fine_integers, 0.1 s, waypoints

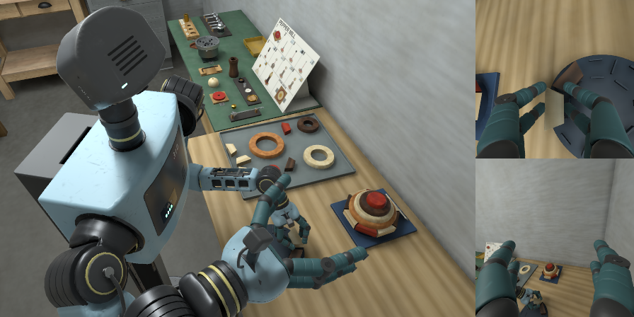R 398 -154 607, 65 76 -7, 75 -65 -11, 112, tips 19 -66 131, 19 66 131, -19 66 131, -19 -66 131. L 411 139 69, 46 -31 -83, -83 -48 -28, 24, tips 19 20 131, 19 -20 131, -19 -21 131, -19 21 131. Base. Camera 354 -407 984, -15 68 -72, 98 20 -2
39772,-15379,60686,-17914,-7047,-15847,11170,1858,-6584,13116,1857,6570,13121,-1857,6570,13121,-1857,-6568,13122,41092,13910,6867,25226,-15968,9137,2365,1857,2000,13076,1857,-1985,13093,-1857,-2089,13125,-1857,2085,13112,0,0,0

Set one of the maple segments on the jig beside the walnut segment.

39792,-15381,60682,-17914,-7061,-15856,11170,1858,-6583,13116,1857,6567,13123,-1857,6567,13123,-1857,-6567,13123,41052,13789,5528,25217,-16014,9150,2339,1857,2018,13080,1857,-2075,13110,-1857,-1075,12816,-1857,895,12726,-5,4,0
